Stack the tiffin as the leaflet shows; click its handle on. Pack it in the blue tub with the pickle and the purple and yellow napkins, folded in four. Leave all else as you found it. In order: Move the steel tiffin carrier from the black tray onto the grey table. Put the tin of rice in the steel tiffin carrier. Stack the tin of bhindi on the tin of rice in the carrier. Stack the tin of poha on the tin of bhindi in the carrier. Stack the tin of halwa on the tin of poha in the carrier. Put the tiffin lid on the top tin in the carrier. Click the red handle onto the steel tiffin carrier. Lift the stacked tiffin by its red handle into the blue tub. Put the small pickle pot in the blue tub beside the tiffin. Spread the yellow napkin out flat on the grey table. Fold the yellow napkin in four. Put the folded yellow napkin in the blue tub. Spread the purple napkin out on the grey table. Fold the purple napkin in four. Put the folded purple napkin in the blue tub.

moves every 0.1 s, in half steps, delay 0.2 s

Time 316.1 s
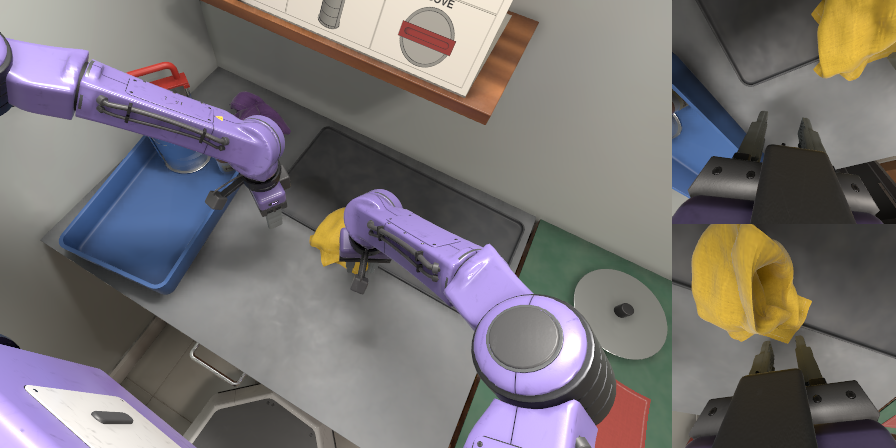C563 R521692322500600500600500497033e547586261 L475677345500600500545500411046e403580336

R499516502
hold
hold
hold
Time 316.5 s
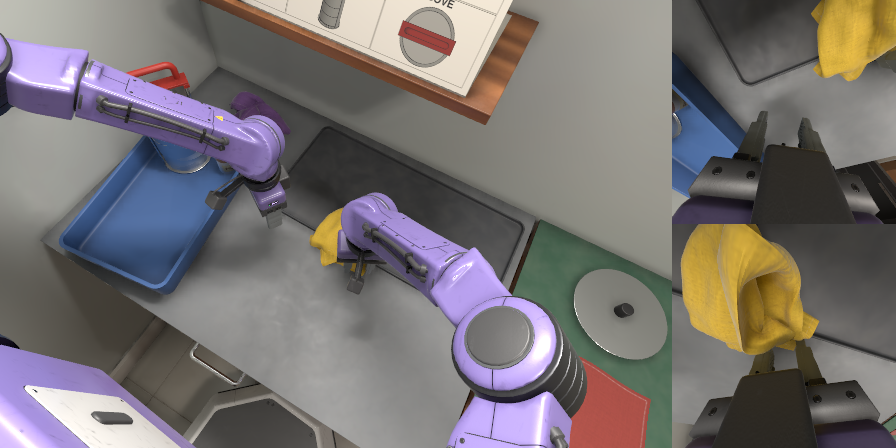C563 R521697323500600500600500496033e544590262 L475677344500600500545500411046e403580336

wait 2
R502504500
hold
R502506500
R500506502
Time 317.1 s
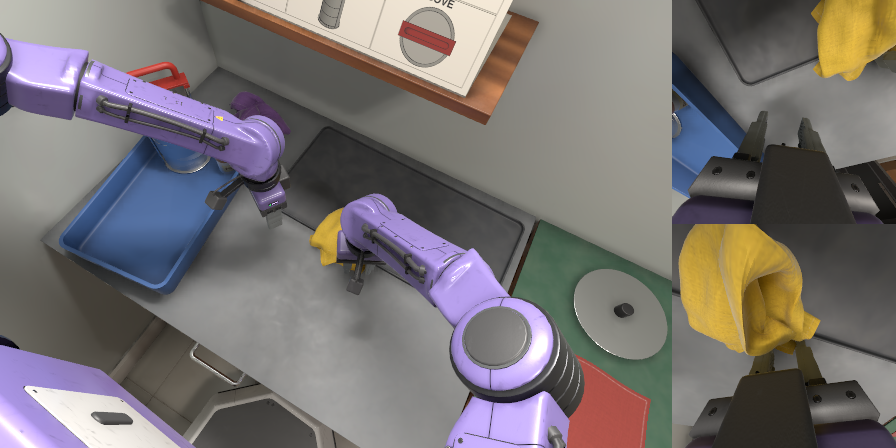C563 R520697323500600500600500496033e544591262 L475677344500600500545500411046e403580336

hold
R500504500500500500493
hold
R500504498
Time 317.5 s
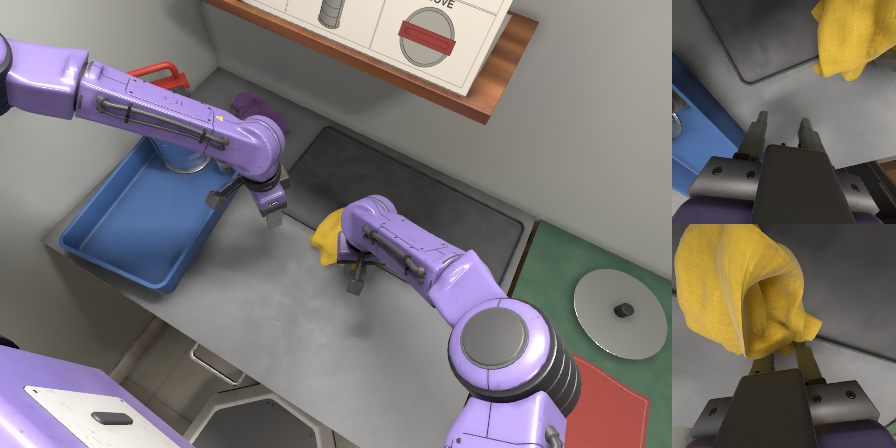C563 R521698323500600500600500496033e544591262 L475677344500600500545500411046e403580336

R500504498
R500504498500500500496
R500504498
R500506498
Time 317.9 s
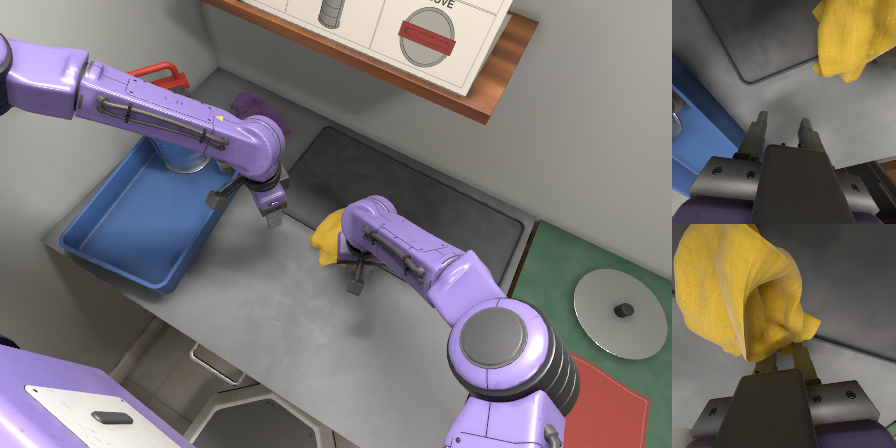C563 R521699323500600500600500496026e544592262 L475677344500600500545500411046e403580336

hold
R500506498500500500495
hold
R501506498500500498494
